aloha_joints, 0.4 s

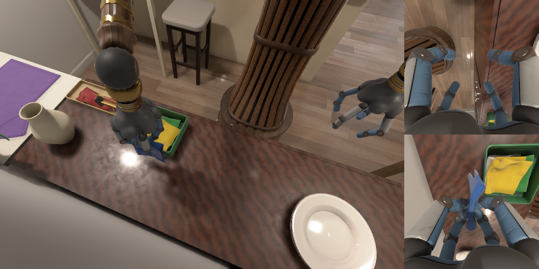R joints 42 99 -112 72 103 -66 -108, 846 -372 182, 10 0 -99, -70 72 -7, 7, tips 0 -13 176, 14 2 175, 1 13 176, -14 -1 175. L joints 64 106 -112 135 84 -59 -66, 498 270 166, 5 -5 -100, 72 69 0, 99, tips 0 59 179, 59 0 179, 0 -59 179, -59 0 179. Torso joints 353. Base. Camera 1036 -112 745, -44 -15 -88, -35 93 2
[1.112, 1.846, -1.956, 2.355, 1.461, -1.036, -1.150, 0.51, 0.000, 0.059, 0.179, 0.059, 0.000, 0.179, 0.000, -0.059, 0.179, -0.059, 0.000, 0.179, 0.731, 1.723, -1.959, 1.255, 1.799, -1.158, -1.878, 0.04, 0.000, -0.013, 0.176, 0.014, 0.002, 0.175, 0.001, 0.013, 0.176, -0.014, -0.001, 0.175, 0.353, 0.000, 0.000, 0.000]

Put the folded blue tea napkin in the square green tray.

[1.111, 1.846, -1.956, 2.354, 1.462, -1.036, -1.151, 0.51, 0.000, 0.059, 0.179, 0.060, 0.000, 0.179, 0.000, -0.060, 0.179, -0.059, 0.000, 0.179, 0.747, 1.692, -1.959, 1.221, 1.779, -1.151, -1.919, 0.00, 0.000, -0.010, 0.174, 0.008, 0.000, 0.172, 0.000, 0.008, 0.173, -0.011, 0.000, 0.173, 0.353, 0.000, 0.000, 0.000]
